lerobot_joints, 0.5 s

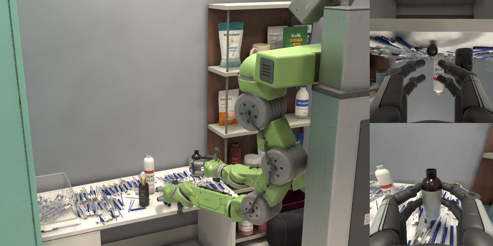R joints -39 0 37 44 76 28 3, 651 138 128, 96 26 -9, 26 -97 0, 34, tips 18 -24 145, 18 26 146, -18 26 146, -18 -24 146. L joints 23 -32 45 73 61 -35 -140, 574 302 57, 93 -3 -38, 4 100 0, 25, tips 18 20 147, 18 -20 146, -18 -20 147, -18 21 147. Torso joints 326. Camera -1031 901 867, 88 -37 -29, -39 -92 -1
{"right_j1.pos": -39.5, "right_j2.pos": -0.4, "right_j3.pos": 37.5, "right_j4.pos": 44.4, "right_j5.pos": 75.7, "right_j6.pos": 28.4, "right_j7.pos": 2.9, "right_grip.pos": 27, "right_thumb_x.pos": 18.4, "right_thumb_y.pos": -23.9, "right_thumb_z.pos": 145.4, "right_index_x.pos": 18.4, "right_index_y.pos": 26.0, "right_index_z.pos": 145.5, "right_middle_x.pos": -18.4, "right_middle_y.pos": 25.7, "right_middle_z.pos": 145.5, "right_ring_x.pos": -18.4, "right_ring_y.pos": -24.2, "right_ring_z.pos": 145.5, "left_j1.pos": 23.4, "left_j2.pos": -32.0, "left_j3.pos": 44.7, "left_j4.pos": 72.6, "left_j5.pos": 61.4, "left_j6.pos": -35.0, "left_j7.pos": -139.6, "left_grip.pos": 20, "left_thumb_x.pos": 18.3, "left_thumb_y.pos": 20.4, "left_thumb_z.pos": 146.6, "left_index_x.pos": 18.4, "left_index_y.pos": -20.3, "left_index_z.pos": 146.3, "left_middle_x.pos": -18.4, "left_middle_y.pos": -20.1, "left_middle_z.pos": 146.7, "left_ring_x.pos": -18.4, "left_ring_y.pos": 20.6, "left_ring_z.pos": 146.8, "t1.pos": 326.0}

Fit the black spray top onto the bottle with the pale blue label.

{"right_j1.pos": -39.5, "right_j2.pos": -0.4, "right_j3.pos": 37.5, "right_j4.pos": 44.3, "right_j5.pos": 75.8, "right_j6.pos": 28.4, "right_j7.pos": 2.8, "right_grip.pos": 15, "right_thumb_x.pos": 18.4, "right_thumb_y.pos": 8.2, "right_thumb_z.pos": 130.3, "right_index_x.pos": 18.4, "right_index_y.pos": -20.7, "right_index_z.pos": 119.0, "right_middle_x.pos": -18.4, "right_middle_y.pos": -20.9, "right_middle_z.pos": 119.0, "right_ring_x.pos": -18.4, "right_ring_y.pos": 20.8, "right_ring_z.pos": 121.3, "left_j1.pos": 23.7, "left_j2.pos": -31.0, "left_j3.pos": 42.9, "left_j4.pos": 72.4, "left_j5.pos": 63.2, "left_j6.pos": -34.6, "left_j7.pos": -141.9, "left_grip.pos": 11, "left_thumb_x.pos": 18.3, "left_thumb_y.pos": 16.3, "left_thumb_z.pos": 145.1, "left_index_x.pos": 18.4, "left_index_y.pos": -15.3, "left_index_z.pos": 144.8, "left_middle_x.pos": -18.4, "left_middle_y.pos": -14.0, "left_middle_z.pos": 144.7, "left_ring_x.pos": -18.4, "left_ring_y.pos": 14.1, "left_ring_z.pos": 144.8, "t1.pos": 326.0}
